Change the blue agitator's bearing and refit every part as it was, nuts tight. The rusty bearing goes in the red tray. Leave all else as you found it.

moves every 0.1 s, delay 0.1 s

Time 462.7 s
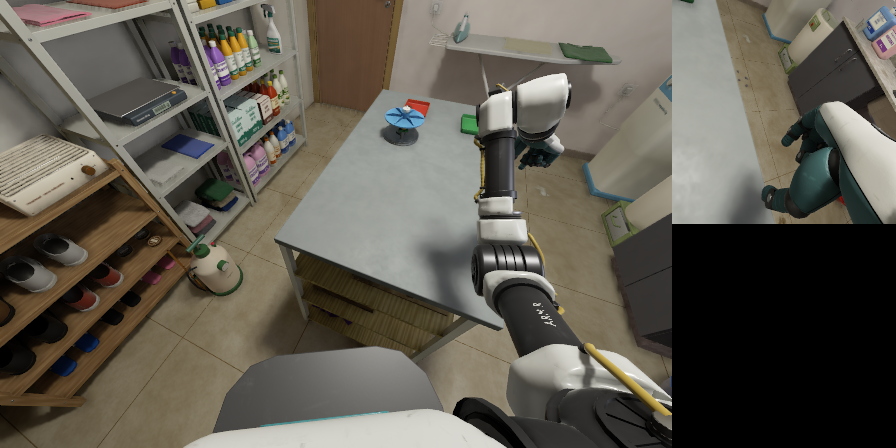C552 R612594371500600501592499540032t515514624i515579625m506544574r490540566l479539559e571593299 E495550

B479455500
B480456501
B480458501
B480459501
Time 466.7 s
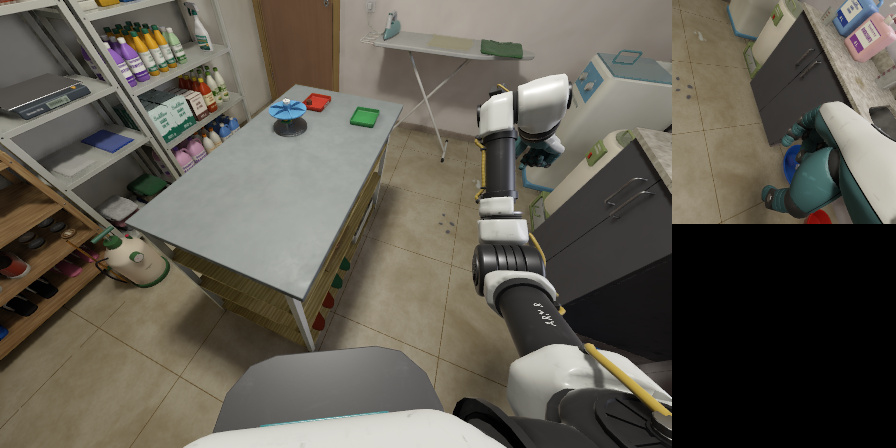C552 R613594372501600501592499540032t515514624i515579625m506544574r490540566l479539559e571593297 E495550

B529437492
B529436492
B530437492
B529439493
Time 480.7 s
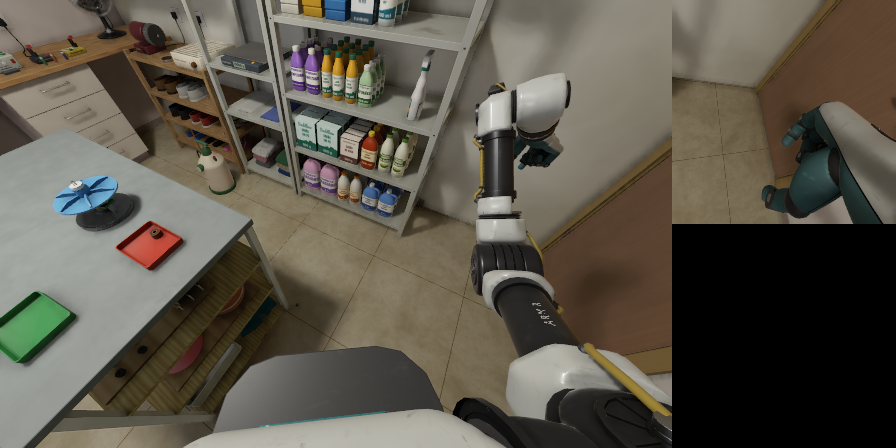C552 R612594371500600500592500540032t515514624i515579625m506544574r490541566l479539559e572593294 E495550

B539473529
B535475526
B529479522
B524482519
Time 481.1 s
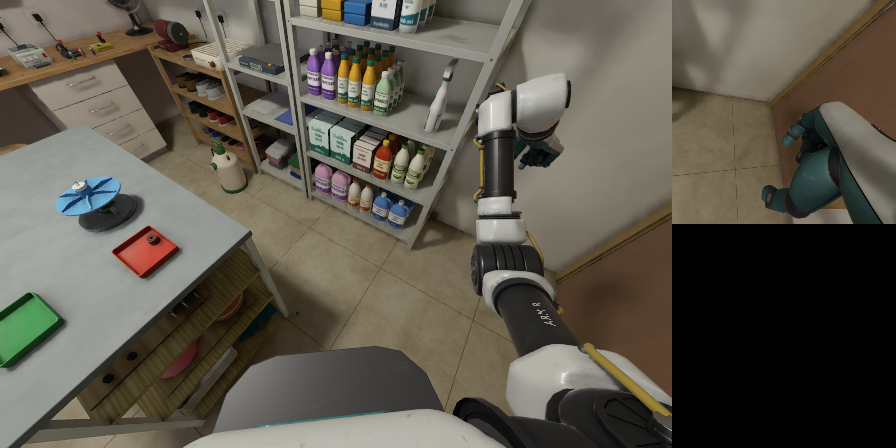C552 R612594371500600500592500540032t515514624i515579625m506544574r490541566l479539559e572593295 E495550

B518487514
B511492509
B505496504
hold
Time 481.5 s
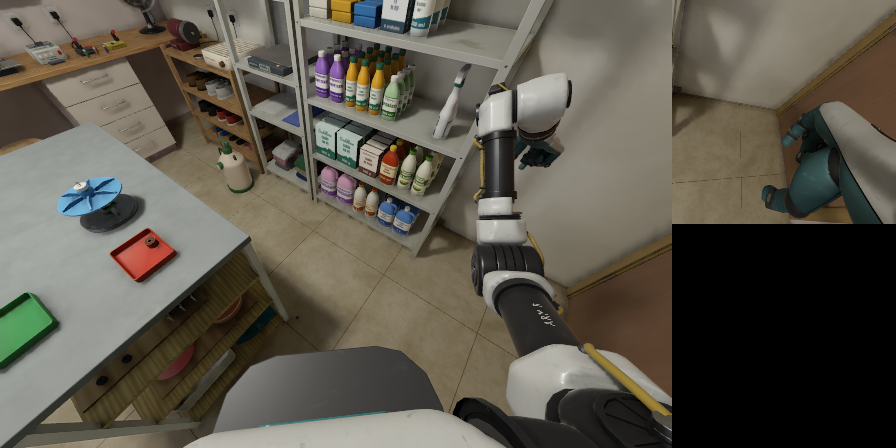C552 R611594371500600500592500540032t515514624i515579625m506544574r490541566l479539559e572593296 E495550

hold
hold
hold
hold
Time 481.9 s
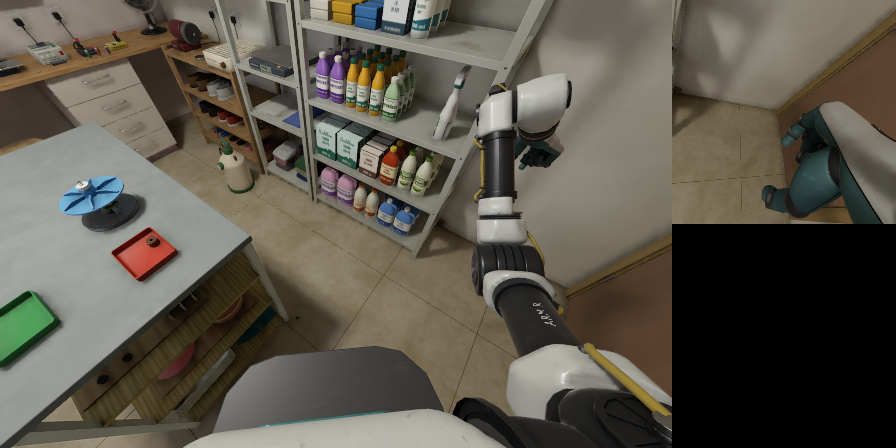C552 R612594371500600501592499540032t515514624i515579625m506544574r490541566l479539559e573593298 E495550

hold
hold
hold
hold
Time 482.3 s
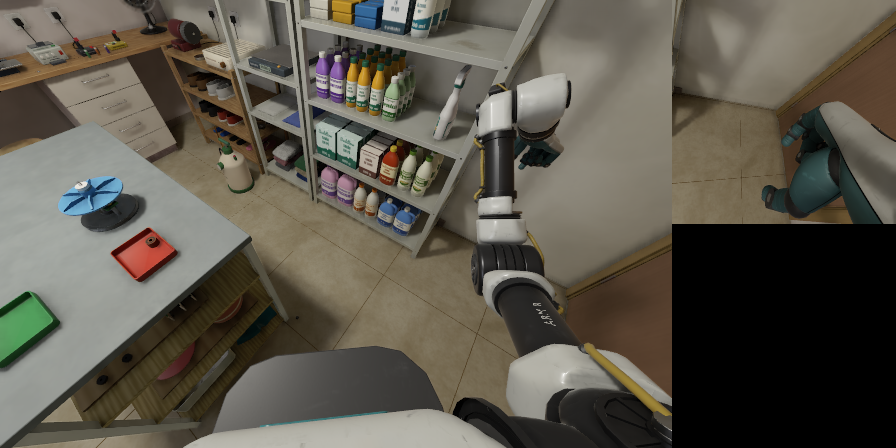C552 R612594371500600500592499540032t515514624i515579625m506544574r490541566l479539559e573593298 E495550

hold
R498508497500499500500t500502500i500498500
R498520494500498501500t500505500i500495500
R497535490499496501500
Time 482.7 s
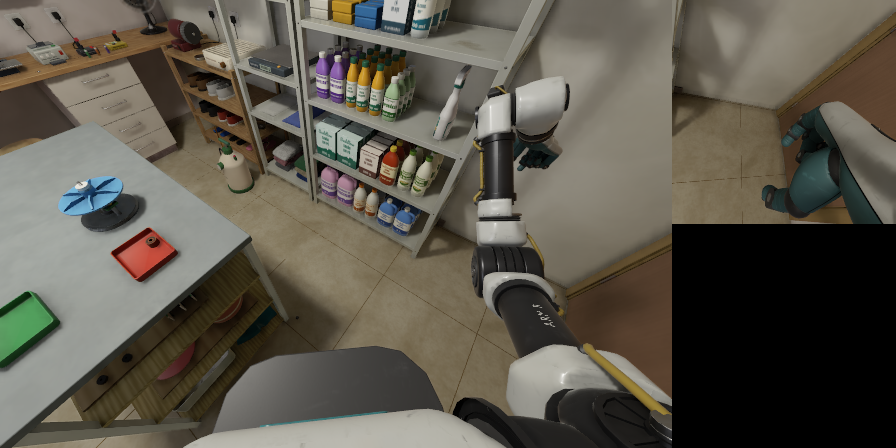C552 R612596371500600500591500541031t515515624i515578625m506544574r490541566l479539559e573593297 E495550

R497544488499495501500t500504500i500495500
R496552486499494501500t501500500i500499500
R496554486499494502500t501506499i501494499m500500499r500500499
R495554485499494502500t500502500i500499500m500500501r499500500
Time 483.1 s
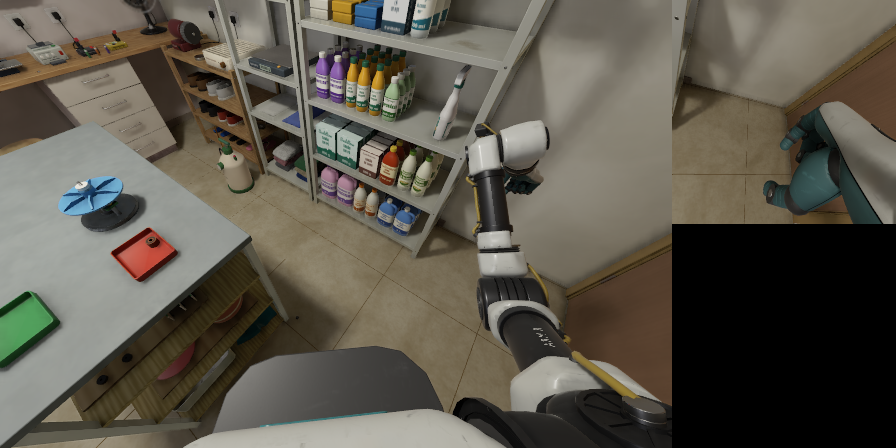C552 R611615366499600499588502547025t515519624i515574625m506544574r490541566l479539559e576603287 E495550

R495554485499494502500t500507499i501492499m500500499r500500499l500500499
R494553483499494501500t500498501i500502501m500500501r500500501l501500500
R493553482499494501500t500508499i500492499m500500499r500500499l500500499
R491552479499494502500t500498501i499504501m500500501r500500501l500500501
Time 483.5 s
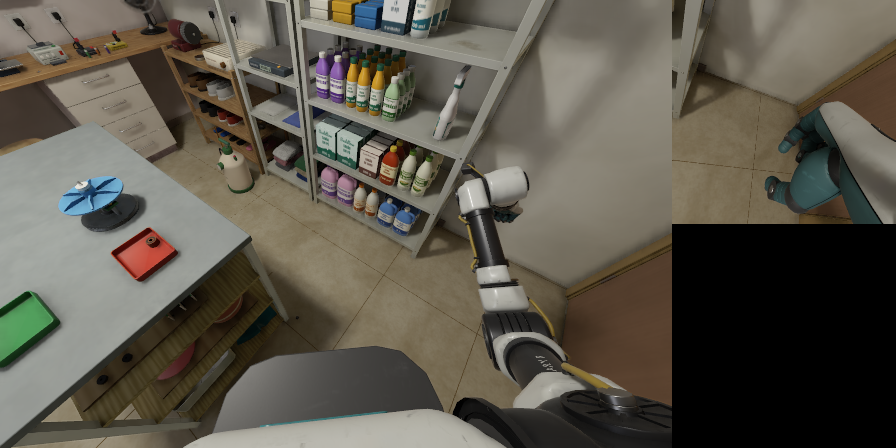C552 R609638360497600497584505554019t515523624i516570625m506544574r490540566l479539559e578612273 E495550

R490551477499494502500
R489548475499494501500
R487548472499494501500
R485546470499494502500
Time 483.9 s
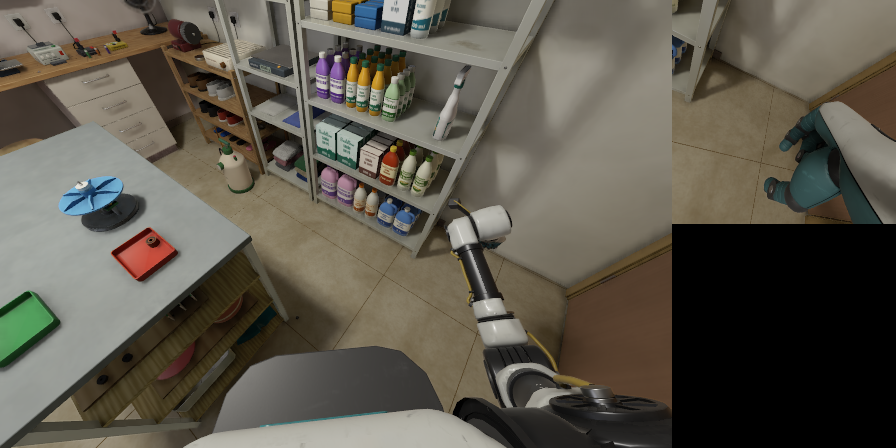C552 R605659351495600494579507561021t515522625i515572626m506544574r490540566l478539560e578618260 E495550

R484544469499494502500
R483543467499494502500
R482542466499494501500
R482542465498494501500
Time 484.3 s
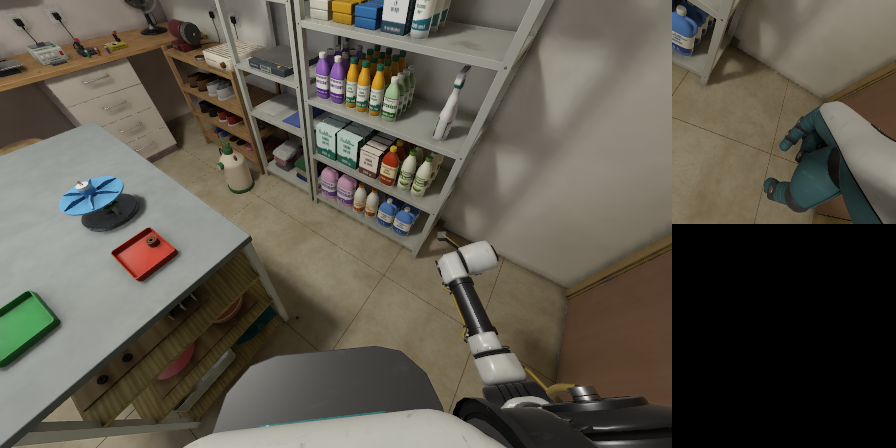C552 R599678338493599492573511567021t515522625i515572626m506544574r490540566l478539560e575622247 E495550

R482541465498494502500
R482541465499494502500
R482542465499494501500
R481542465499494501500
